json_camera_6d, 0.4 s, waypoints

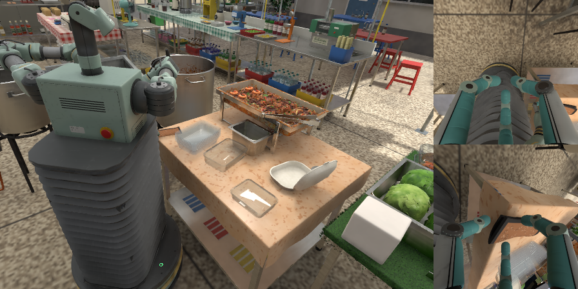R -346 -62 1362, 49 56 67, 77 -64 -3, 61, tips 0 -39 147, 33 19 146, -34 19 147. L -657 -234 1310, -5 83 56, 37 -51 78, 22, tips 0 19 147, 16 -10 146, -16 -10 147. Camera 1449, 5 -83 -56
{"right": {"position": [-0.346, -0.062, 1.362], "rotation": [-0.413, -0.529, 0.741, 0.768, -0.640, -0.028], "gripper": 0.061, "thumb": [0.000, -0.039, 0.147], "index": [0.033, 0.019, 0.146], "middle": [-0.034, 0.019, 0.147]}, "left": {"position": [-0.657, -0.234, 1.310], "rotation": [-0.927, -0.251, 0.279, 0.371, -0.507, 0.778], "gripper": 0.022, "thumb": [0.000, 0.019, 0.147], "index": [0.016, -0.010, 0.146], "middle": [-0.016, -0.010, 0.147]}}

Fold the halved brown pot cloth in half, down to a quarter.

{"right": {"position": [-0.329, -0.066, 1.369], "rotation": [-0.415, -0.532, 0.738, 0.761, -0.648, -0.039], "gripper": 0.063, "thumb": [0.000, -0.040, 0.147], "index": [0.034, 0.020, 0.146], "middle": [-0.035, 0.020, 0.147]}, "left": {"position": [-0.657, -0.234, 1.310], "rotation": [-0.932, -0.247, 0.267, 0.359, -0.507, 0.784], "gripper": 0.022, "thumb": [0.000, 0.019, 0.147], "index": [0.016, -0.010, 0.146], "middle": [-0.016, -0.010, 0.147]}}
